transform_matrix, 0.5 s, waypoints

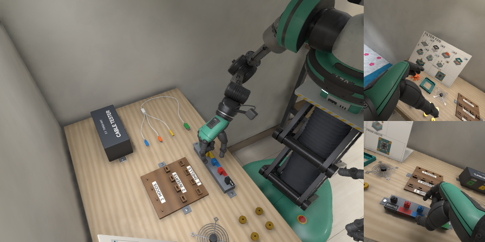R 479 -146 58, 11 31 -94, 96 -27 3, 27, tips 16 18 124, 15 77 125, 6 43 69, -10 42 61, -22 39 55. L 471 193 284, 45 -66 -60, -81 -59 4, 96, tips 15 12 123, 21 -106 124, 4 -106 125, -13 -107 122, -28 -104 102. Base. Camera 847 171 737, -42 -55 -73, -78 63 -2
right matrix: 0.243 0.963 0.113 0.479 0.913 -0.266 0.309 -0.146 0.328 0.028 -0.944 0.058; gripper: 0.027; thumb: 0.016 0.018 0.124; index: 0.015 0.077 0.125; middle: 0.006 0.043 0.069; ring: -0.010 0.042 0.061; little: -0.022 0.039 0.055
left matrix: 0.378 -0.809 0.450 0.471 -0.464 -0.586 -0.664 0.193 0.801 0.043 -0.597 0.284; gripper: 0.096; thumb: 0.015 0.012 0.123; index: 0.021 -0.106 0.124; middle: 0.004 -0.106 0.125; ring: -0.013 -0.107 0.122; little: -0.028 -0.104 0.102
base: 0.000 0.000 0.000

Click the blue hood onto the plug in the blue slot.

right matrix: 0.226 0.963 0.145 0.465 0.837 -0.268 0.477 -0.156 0.498 0.013 -0.867 0.123; gripper: 0.039; thumb: 0.015 0.010 0.125; index: 0.015 0.084 0.126; middle: 0.006 0.043 0.074; ring: -0.010 0.040 0.065; little: -0.021 0.039 0.058
left matrix: 0.379 -0.809 0.449 0.471 -0.464 -0.586 -0.664 0.193 0.801 0.044 -0.597 0.283
base: 0.000 0.000 -0.001
